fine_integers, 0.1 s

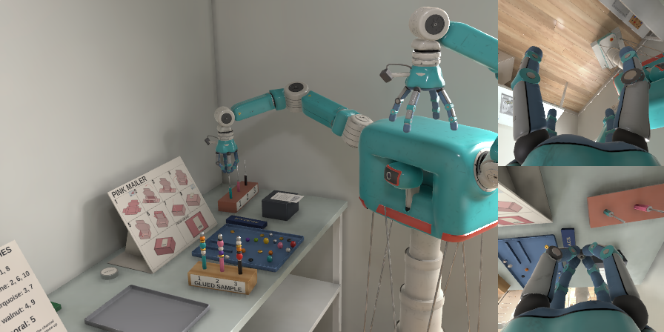R 337 -692 1017, -1 0 -100, -94 34 1, 9, tips 0 -11 123, 12 0 122, 0 12 123, -10 0 123. L 402 290 1399, 1 0 -100, 25 -97 1, 126, tips 0 73 123, 73 0 123, 0 -73 123, -73 0 123. Base. Camera 1398 1106 1713, -52 -80 -31, -83 55 -4
33723,-69167,101724,18044,-25662,-57,934,0,-1098,12319,1214,0,12248,0,1176,12310,-1034,0,12256,40250,28988,139868,31103,3981,134,12610,0,7271,12312,7280,0,12308,0,-7279,12309,-7279,0,12309,0,0,0

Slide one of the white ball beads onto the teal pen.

30680,-73490,102202,16209,-26857,-67,0,0,-63,11769,-181,-100,11536,200,-332,11499,273,-100,11549,40113,28970,139915,31104,3981,142,12610,0,7273,12311,7281,0,12308,0,-7280,12308,-7280,0,12308,40,0,0
